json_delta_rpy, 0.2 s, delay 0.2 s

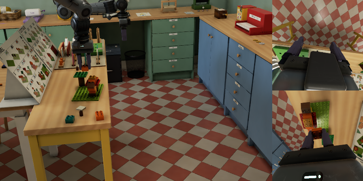R 279 -401 901, 0 0 -100, -100 3 0, 31. L 495 170 894, 0 0 -100, 0 -100 0, 94. Base. Camera 416 -1845 1389, 6 91 -40, 100 -9 -4

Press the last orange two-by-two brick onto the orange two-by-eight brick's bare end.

{"right": {"position": {"x": 9.8, "y": 7.8, "z": -24.5}, "rotation": {"roll": 0.0, "pitch": 0.0, "yaw": -0.8}, "grip": 0.23}}
